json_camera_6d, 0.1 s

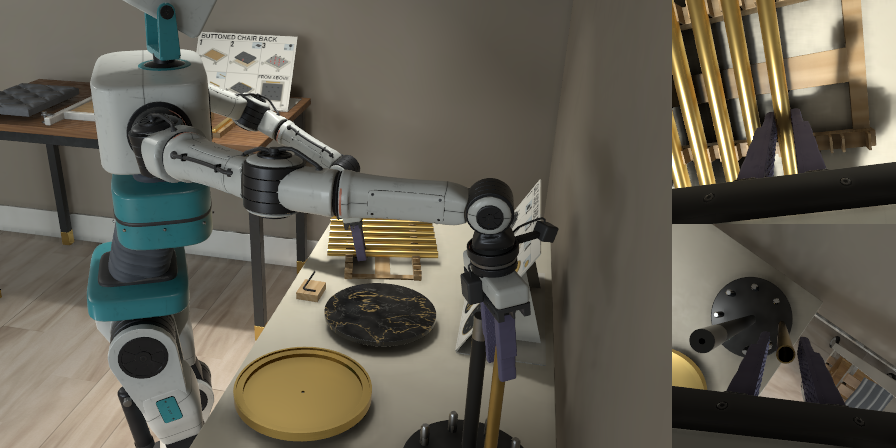R 244 205 1082, 16 88 44, 19 41 -89, 36. L 70 79 1985, 18 84 51, -5 53 -85, 19. Base. Camera 930, 0 -91 -42
{"right": {"position": [0.244, 0.205, 1.082], "rotation": [0.969, -0.223, 0.105, 0.191, 0.410, -0.892], "gripper": 0.036}, "left": {"position": [0.070, 0.079, 1.985], "rotation": [0.982, -0.130, -0.134, -0.046, 0.529, -0.848], "gripper": 0.019}, "base": [0.000, 0.000, 0.000]}

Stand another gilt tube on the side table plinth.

{"right": {"position": [0.244, 0.192, 1.076], "rotation": [0.969, -0.222, 0.105, 0.191, 0.411, -0.892], "gripper": 0.050}, "left": {"position": [0.070, 0.069, 1.981], "rotation": [0.982, -0.130, -0.134, -0.046, 0.528, -0.848], "gripper": 0.000}, "base": [0.000, 0.000, 0.000]}
